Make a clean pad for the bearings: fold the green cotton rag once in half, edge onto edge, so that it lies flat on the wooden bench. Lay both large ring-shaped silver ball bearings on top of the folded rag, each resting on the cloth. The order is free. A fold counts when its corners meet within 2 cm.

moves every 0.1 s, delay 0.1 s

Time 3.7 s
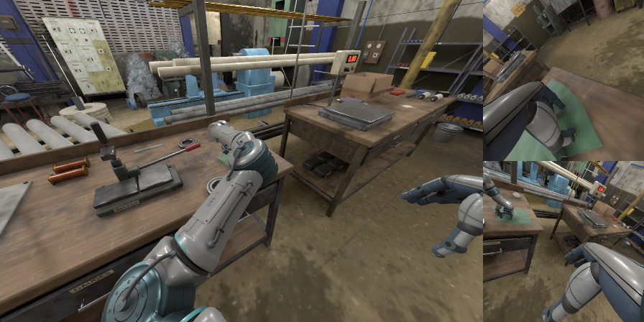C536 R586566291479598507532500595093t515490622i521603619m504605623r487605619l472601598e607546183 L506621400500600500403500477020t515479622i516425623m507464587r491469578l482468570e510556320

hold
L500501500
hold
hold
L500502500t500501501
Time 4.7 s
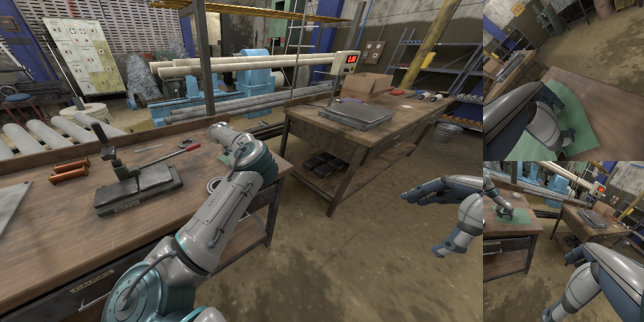C536 R586566291479598507532500595093t515490622i521603619m504605623r487605619l472601598e608546183 L507622400500600500403500477020t514479622i516425623m507464587r491469578l482468570e510557321

Lt501500500
L500505498500498500500t501494500i500505500m500500498r500501498l500500499
L501505495500495500500t502489498i501511499m500502496r500501496l501501497
L502505493499491499500t502486497i501514498m500502496l502501496
L502505492499488500500t502492499i501509499m500502496r500501496l502500496
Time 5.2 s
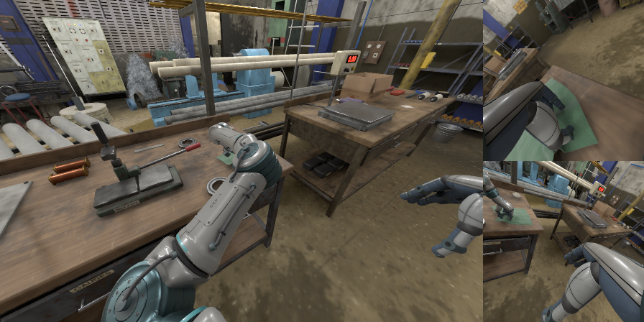C536 R586566291479598507532500595093t515490622i521603619m504605623r487605619l472601598e608546183 L507622399500600501404500471010t515473620i516431623m507465584r491469576l482469568e512556319

L502505491499487501500t500498501i500503500m500502496r500501496l502500496
L503504490500487501500t500503502i500498501m500502496r500501496l501501496
L504505487500489501500m500501496r500501496l501500497
L507505483499492500500t500502501l500500499
L509506481499495500500i500499500m500499500r500500499l500499502
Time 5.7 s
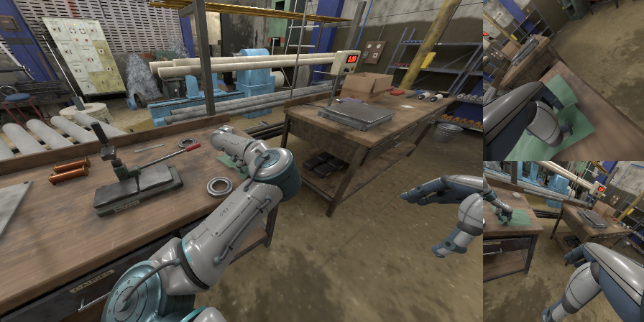C536 R586566291479598507532500595093t515490622i521603619m504605623r487605619l472601598e608546183 L509622393500600501413501451002t515468620i516435623m507467579r492471571l483469562e520556311

L510506482499497501500m500499502r500499501l500499503e515504482
L510506482499498501500t501502501m500498503r500499502l500499504
L510506482499498501500i500499500m500499503r500499502l500499504e510497482
L508506484t501503501m500499503r500500502e506492485
L506506487498499500500m500499503l500500503e503492489
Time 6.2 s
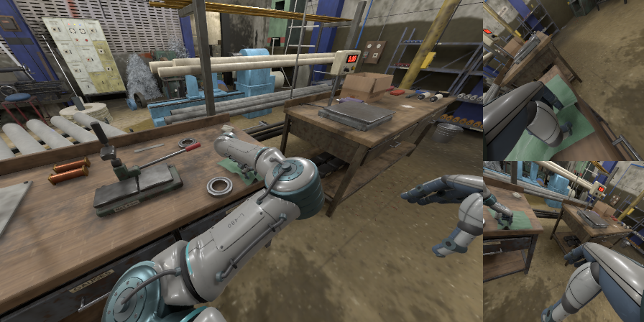C536 R586566291479598507532500595093t515490622i521603619m504605623r487605619l472601598e607546183 L514622384500600501416501446003t515468620i515434622m507466581r492470574l483468566e528555301

L504502493498499500500r500500501e500492493
L501496498i500499500l500500502e497489495
L501486500m500500501e493483496
L500476500t500509501i500493500m499499503r499499502l500499502e490477495
L500470499t500510501i500492501l500499502e486472493
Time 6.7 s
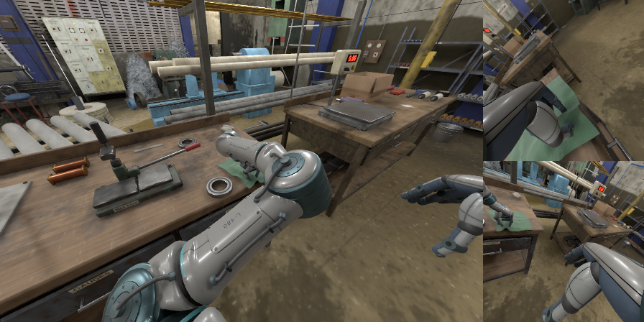C536 R586566291479598507532500595093t515490622i521603619m504605623r487605619l472601598e607546183 L516618381500600500416500445007t515471621i515433622m507465584r492469576l482469568e526548296

L500469499l500499502e483471492
L500476500r500500501e486478494
L500485501t500501500l500500501e491487497
Le496494499
L500499500
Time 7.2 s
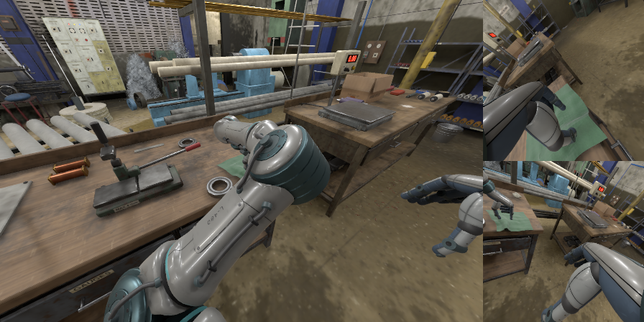C536 R586566291479598507532500595093t515490622i521603619m504605623r487605619l472601598e607546183 L516605381500600500416500445021t515480622i515425623m506464586r491469578l482468570e520536293

L500500500
hold
hold
hold
hold
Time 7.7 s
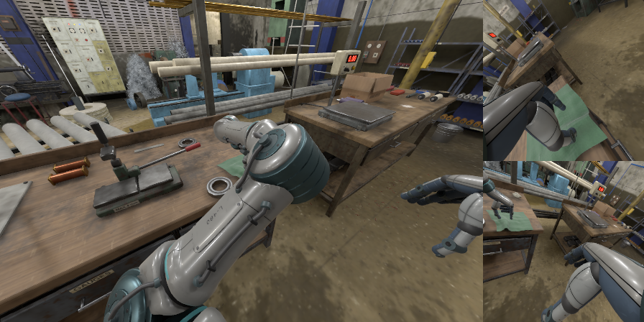C536 R586566291479598507532500595093t515490622i521603619m504605623r487605619l472601598e607546183 L515605381500600500416500445021t515480622i515425623m506464586r491469579l481468570e519536293

hold
hold
hold
hold
hold
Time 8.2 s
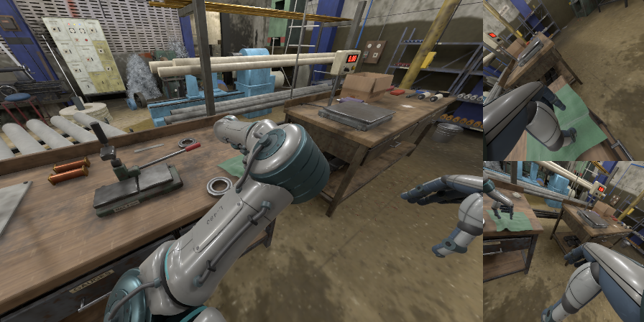C536 R586566291479598507532500595093t515490622i521603619m504605623r487605619l472601598e607546183 L515605381500600500416500445021t515480622i515425623m506464586r491469579l481468570e519536293

hold
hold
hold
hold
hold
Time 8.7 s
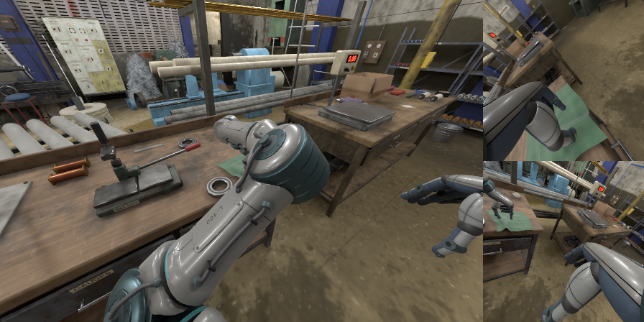C536 R586566291479598507532500595093t515490622i521603619m504605623r487605619l472601598e607546183 L515605381500600500416500445021t515480622i515425623m506464586r491469579l481468570e519536293

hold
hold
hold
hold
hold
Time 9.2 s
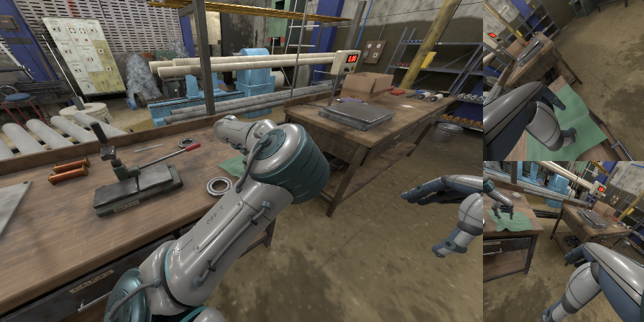C536 R586566291479598507532500595093t515490622i521603619m504605623r487605619l472601598e607546183 L515605381500600500416500445021t515480622i515425623m506464586r491469579l481468570e519536293

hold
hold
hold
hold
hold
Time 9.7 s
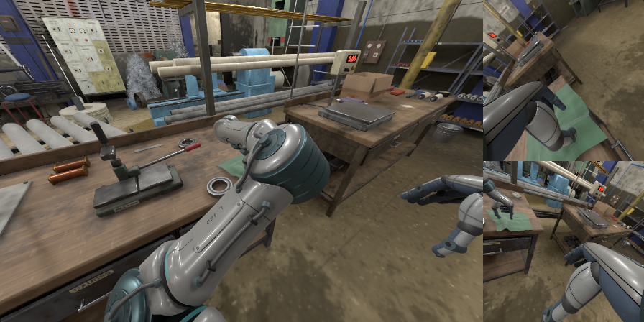C536 R586566291479598507532500595093t515490622i521603619m504605623r487605619l472601598e607546183 L515605381500600500416500445021t515480622i515425623m506464586r491469579l481468570e519536293

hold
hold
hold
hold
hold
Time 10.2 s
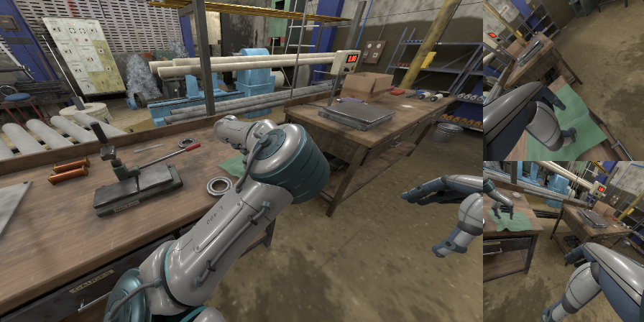C536 R586566291479598507532500595093t515490622i521603619m504605623r487605619l472601598e607546183 L515605381500600500416500445021t515480622i515425623m506464586r491469579l481468570e519536293

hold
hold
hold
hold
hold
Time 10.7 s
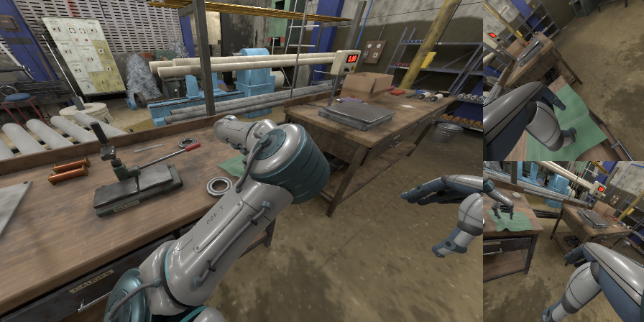C536 R586566291479598507532500595093t515490622i521603619m504605623r487605619l472601598e607546183 L515605381500600500416500445021t515480622i515425623m506464586r491469579l481468570e519536293

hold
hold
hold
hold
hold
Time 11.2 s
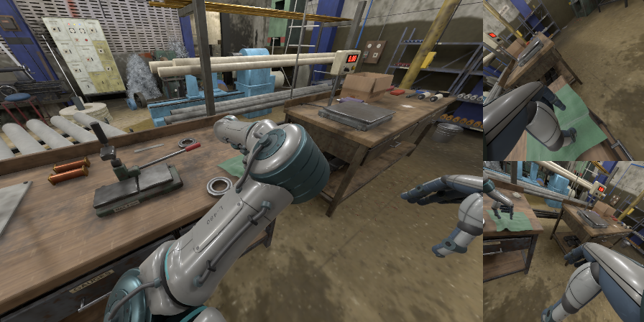C536 R586566291479598507532500595093t515490622i521603619m504605623r487605619l472601598e607546183 L515605381500600500416500445021t515480622i515425623m506464586r491469579l481468570e519536293

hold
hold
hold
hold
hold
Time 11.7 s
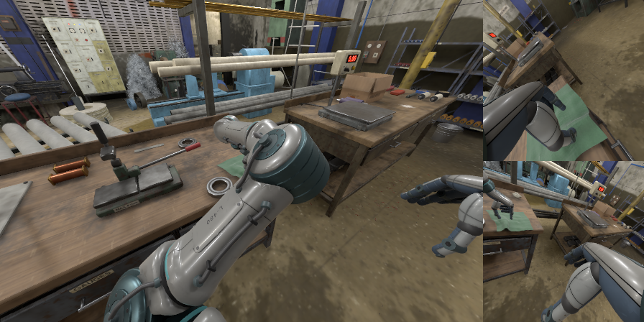C536 R586566291479598507532500595093t515490622i521603619m504605623r487605619l472601598e607546183 L515605381500600500416500445021t515480622i515425623m506464586r491469579l481468570e519536293

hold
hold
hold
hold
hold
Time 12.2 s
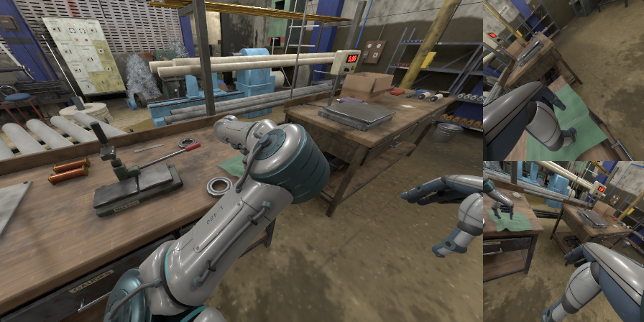C536 R586566291479598507532500595093t515490622i521603619m504605623r487605619l472601598e607546183 L515605381500600500416500445021t515480622i515425623m506464586r491469579l481468570e519536293

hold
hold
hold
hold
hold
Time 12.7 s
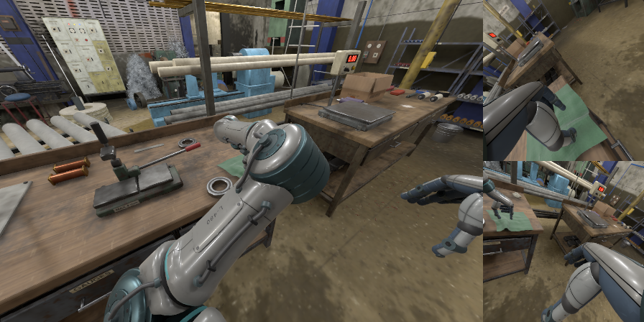C536 R586566291479598507532500595093t515490622i521603619m504605623r487605619l472601598e607546183 L515605381500600500416500445021t515480622i515425623m506464586r491469579l481468570e519536293

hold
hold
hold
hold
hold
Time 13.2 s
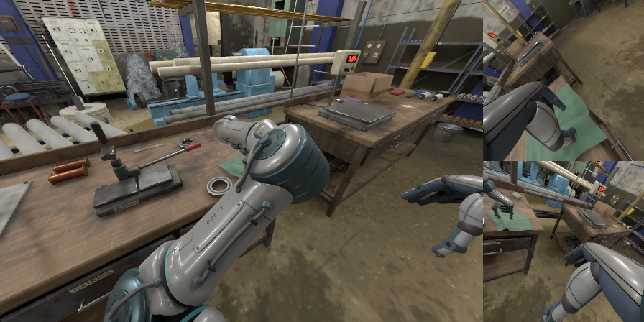C536 R586566291479598507532500595093t515490622i521603619m504605623r487605619l472601598e607546183 L515605381500600500416500445021t515480622i515425623m506464586r491469579l481468570e519536293

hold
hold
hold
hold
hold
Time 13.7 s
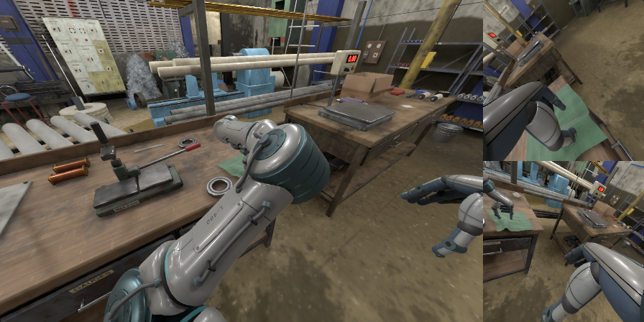C536 R586566291479598507532500595093t515490622i521603619m504605623r487605619l472601598e607546183 L515605381500600500416500445021t515480622i515425623m506464586r491469579l481468570e519536293

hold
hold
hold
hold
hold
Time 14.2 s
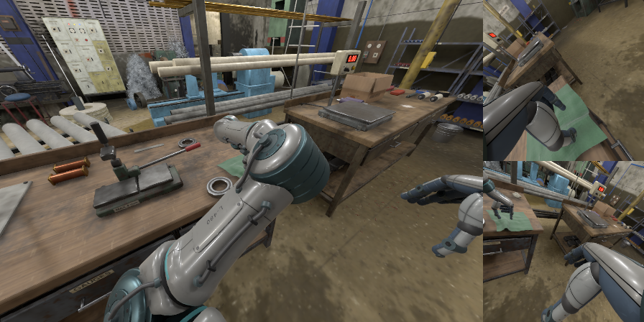C536 R586566291479598507532500595093t515490622i521603619m504605623r487605619l472601598e607546183 L515605381500600500416500445021t515480622i515425623m506464586r491469579l481468570e519536293

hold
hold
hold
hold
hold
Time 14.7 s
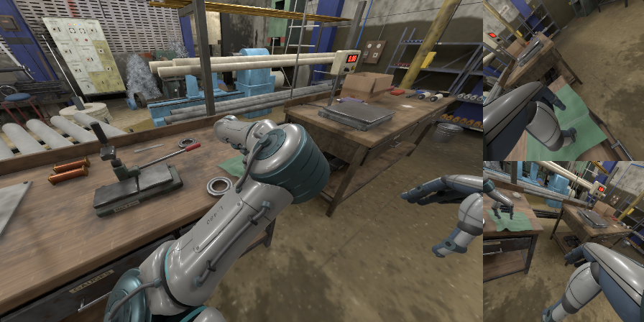C536 R586566291479598507532500595093t515490622i521603619m504605623r487605619l472601598e607546183 L515605381500600500416500445021t515480622i515425623m506464586r491469579l481468570e519536293

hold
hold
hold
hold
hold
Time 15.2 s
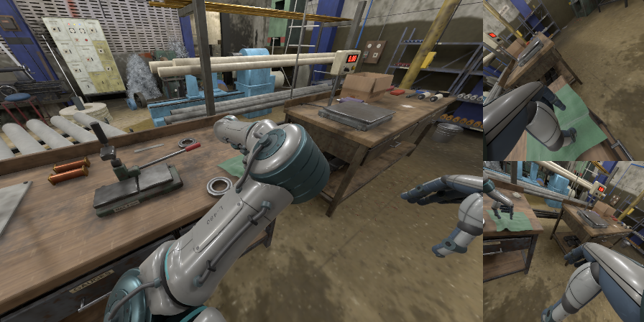C536 R586566291479598507532500595093t515490622i521603619m504605623r487605619l472601598e607546183 L515605381500600500416500445021t515480622i515425623m506464586r491469579l481468570e519536293

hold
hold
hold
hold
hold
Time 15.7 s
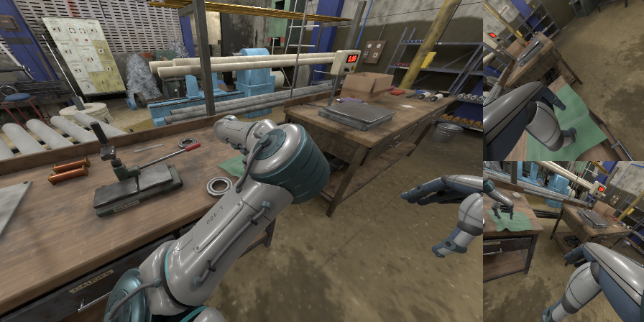C536 R586566291479598507532500595093t515490622i521603619m504605623r487605619l472601598e607546183 L515605381500600500416500445021t515480622i515425623m506464586r491469579l481468570e519536293

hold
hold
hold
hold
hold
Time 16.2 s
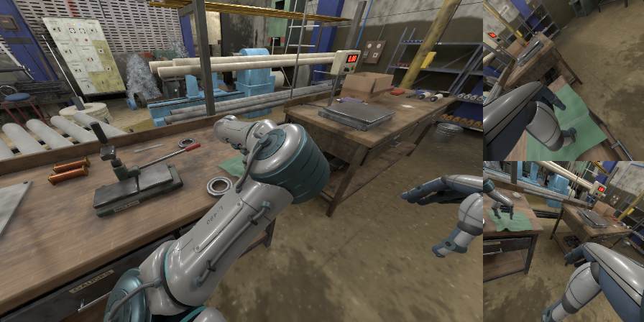C536 R586566291479598507532500595093t515490622i521603619m504605623r487605619l472601598e607546183 L515605381500600500416500445021t515480622i515425623m506464586r491469579l481468570e519536293

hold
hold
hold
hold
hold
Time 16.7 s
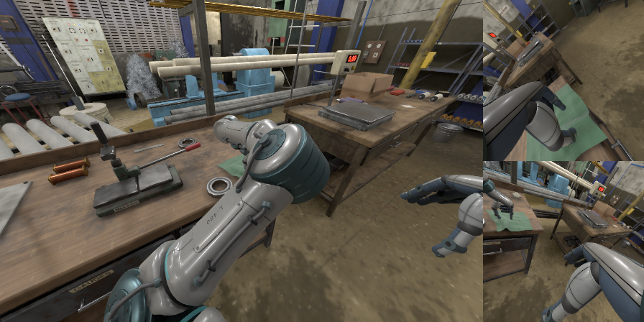C536 R586566291479598507532500595093t515490622i521603619m504605623r487605619l472601598e607546183 L515605381500600500416500445021t515480622i515425623m506464586r491469579l481468570e519536293

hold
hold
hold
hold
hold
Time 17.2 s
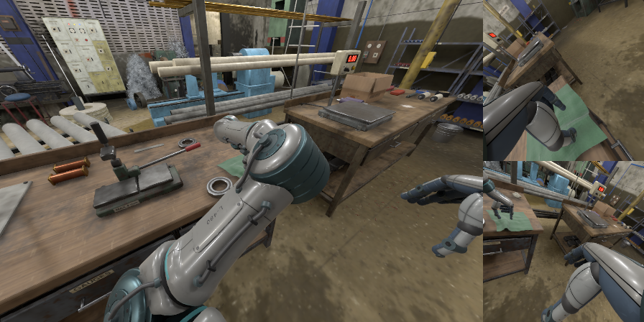C536 R586566291479598507532500595093t515490622i521603619m504605623r487605619l472601598e607546183 L515605381500600500416500445021t515480622i515425623m506464586r491469579l481468570e519536293

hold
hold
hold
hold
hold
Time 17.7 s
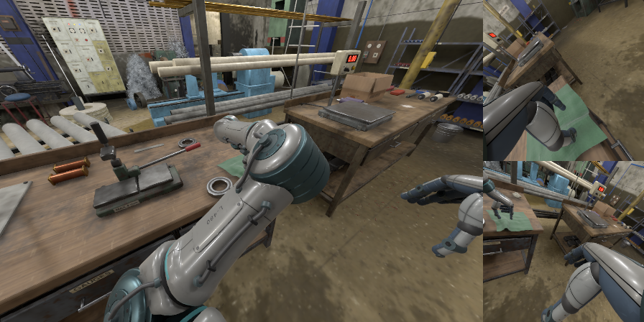C536 R586566291479598507532500595093t515490622i521603619m504605623r487605619l472601598e607546183 L515605381500600500416500445021t515480622i515425623m506464586r491469579l481468570e519536293

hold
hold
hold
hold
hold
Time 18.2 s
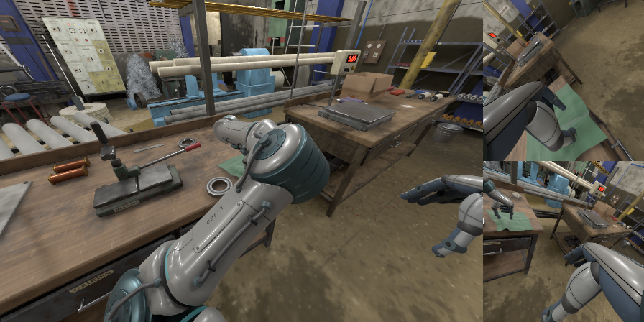C536 R586566291479598507532500595093t515490622i521603619m504605623r487605619l472601598e607546183 L515605381500600500416500445021t515480622i515425623m506464586r491469579l481468570e519536293

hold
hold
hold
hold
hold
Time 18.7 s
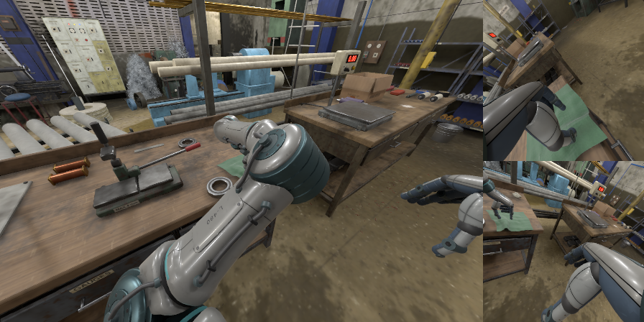C536 R586566291479598507532500595093t515490622i521603619m504605623r487605619l472601598e607546183 L515605381500600500416500445021t515480622i515425623m506464586r491469579l481468570e519536293

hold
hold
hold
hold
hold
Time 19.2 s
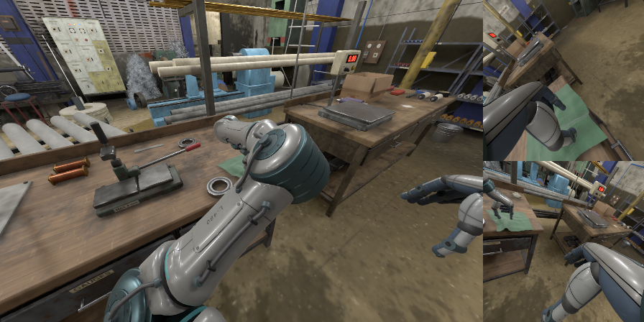C536 R586566291479598507532500595093t515490622i521603619m504605623r487605619l472601598e607546183 L515605381500600500416500445021t515480622i515425623m506464586r491469579l481468570e519536293

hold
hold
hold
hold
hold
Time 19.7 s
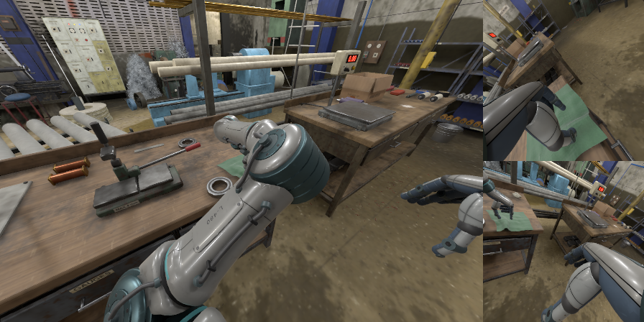C536 R586566291479598507532500595093t515490622i521603619m504605623r487605619l472601598e607546183 L515605381500600500416500445021t515480622i515425623m506464586r491469579l481468570e519536293

L496503499t500495500i500512499
L491506498e492493502
L486508497t500495500e487489503
L485510497t500496500i501505499e489492505
L487512497t500496500i501505499
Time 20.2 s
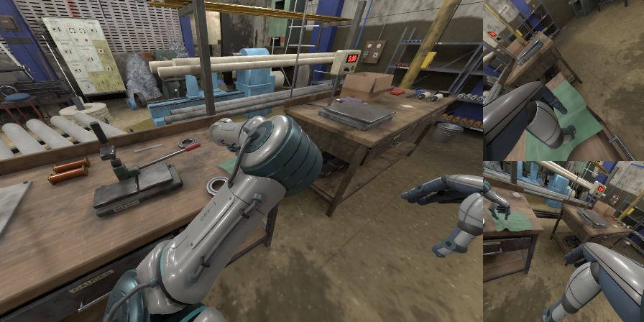C536 R586566291479598507532500595093t515490622i521603619m504605623r487605619l472601598e608546183 L511608380500600500416500445010t515475622i516436622m506464586r491469579l481468570e516533294

L490514498t499496500i500502500
L494516499t499495500i499497501
L497517499t500495500i500497501
L499515500t500495500i500503500
L500514500t500495500
